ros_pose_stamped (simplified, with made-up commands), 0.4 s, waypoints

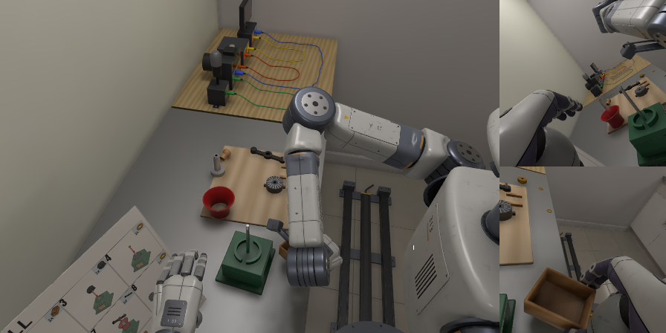R 344 -43 63, 22 -14 -97, -55 -83 0, 50, tips 15 14 124, 24 79 125, 6 79 125, -10 42 56, -22 42 51. L 539 149 204, 10 -56 -82, -15 81 -57, 96, tips 15 12 123, 21 -106 124, 4 -106 125, -13 -107 122, -28 -104 102. Base. Camera 375 408 835, 17 -67 -72, -97 -24 0
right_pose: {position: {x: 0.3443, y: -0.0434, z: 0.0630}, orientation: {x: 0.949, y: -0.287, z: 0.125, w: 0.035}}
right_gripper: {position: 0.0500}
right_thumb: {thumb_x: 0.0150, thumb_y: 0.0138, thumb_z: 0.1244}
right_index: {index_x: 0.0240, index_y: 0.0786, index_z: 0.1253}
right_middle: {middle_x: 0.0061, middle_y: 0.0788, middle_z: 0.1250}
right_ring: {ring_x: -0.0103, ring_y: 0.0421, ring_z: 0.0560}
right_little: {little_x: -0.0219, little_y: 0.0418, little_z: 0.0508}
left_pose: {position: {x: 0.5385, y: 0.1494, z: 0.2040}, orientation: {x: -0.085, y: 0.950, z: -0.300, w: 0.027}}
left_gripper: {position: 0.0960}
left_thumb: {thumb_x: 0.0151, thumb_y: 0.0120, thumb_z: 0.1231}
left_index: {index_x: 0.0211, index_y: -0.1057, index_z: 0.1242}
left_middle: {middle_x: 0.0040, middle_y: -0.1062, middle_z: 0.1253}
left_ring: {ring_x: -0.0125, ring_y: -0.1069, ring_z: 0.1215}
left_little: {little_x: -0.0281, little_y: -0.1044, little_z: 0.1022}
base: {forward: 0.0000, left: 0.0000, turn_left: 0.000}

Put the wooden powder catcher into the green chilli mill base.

right_pose: {position: {x: 0.3447, y: -0.0225, z: 0.0493}, orientation: {x: 0.983, y: -0.133, z: 0.128, w: 0.012}}
right_gripper: {position: 0.0350}
right_thumb: {thumb_x: 0.0173, thumb_y: 0.0458, thumb_z: 0.1164}
right_index: {index_x: 0.0218, index_y: 0.0613, index_z: 0.1215}
right_middle: {middle_x: 0.0062, middle_y: 0.0622, middle_z: 0.1202}
right_ring: {ring_x: -0.0101, ring_y: 0.0419, ring_z: 0.0563}
right_little: {little_x: -0.0215, little_y: 0.0418, little_z: 0.0507}
left_pose: {position: {x: 0.5381, y: 0.1496, z: 0.2043}, orientation: {x: -0.085, y: 0.950, z: -0.300, w: 0.027}}
